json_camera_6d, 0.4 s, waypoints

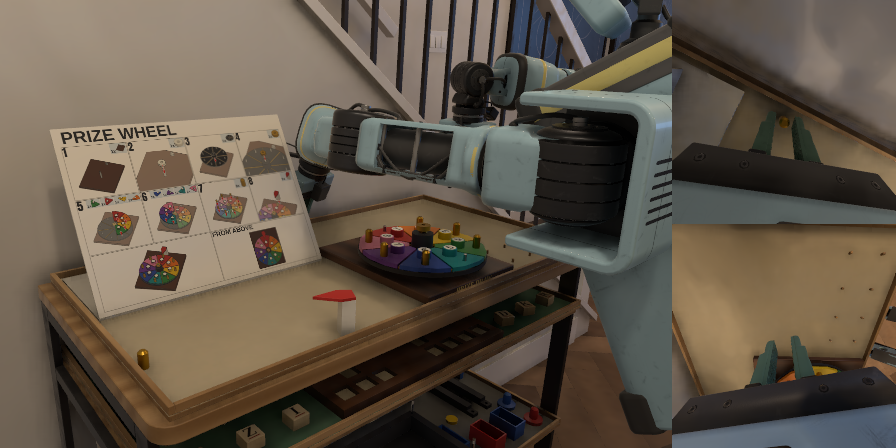R 276 -103 1239, -2 95 30, 82 19 -54, 21. L -89 -9 1262, -32 82 47, 58 -23 78, 24. Base. Camera 408, 2 -95 -30
{"right": {"position": [0.276, -0.103, 1.239], "rotation": [0.578, -0.233, 0.782, 0.816, 0.194, -0.545], "gripper": 0.021}, "left": {"position": [-0.089, -0.009, 1.262], "rotation": [-0.752, -0.521, 0.404, 0.578, -0.229, 0.783], "gripper": 0.024}, "base": [0.000, 0.000, 0.000]}

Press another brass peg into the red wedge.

{"right": {"position": [0.276, -0.103, 1.239], "rotation": [0.578, -0.233, 0.782, 0.816, 0.193, -0.545], "gripper": 0.021}, "left": {"position": [-0.089, -0.009, 1.263], "rotation": [-0.753, -0.521, 0.402, 0.579, -0.234, 0.781], "gripper": 0.000}, "base": [0.000, 0.000, 0.000]}
